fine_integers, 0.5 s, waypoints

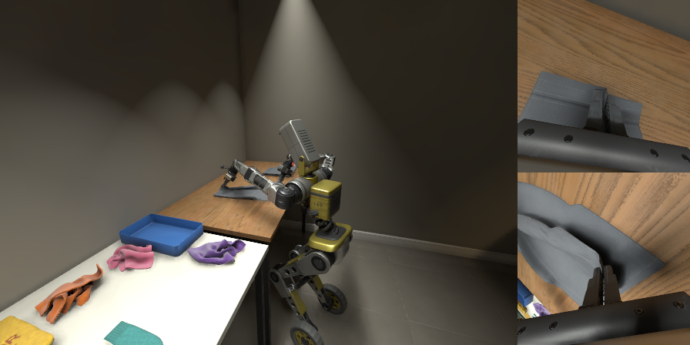R 392 -218 876, 17 47 -87, -29 -82 -50, 4. L 699 75 867, 50 27 -82, 47 -88 0, 7. Base. Camera -509 1044 1430, 63 -72 -29, -76 -65 -3
39151,-21812,87613,-25840,4399,-1201,428,69895,7464,86681,-27818,-6900,-8708,659,0,0,0

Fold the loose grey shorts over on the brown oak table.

39008,-22857,85450,-25836,4418,-1188,596,69723,5527,85470,-27808,-6881,-8728,747,-3,2,3
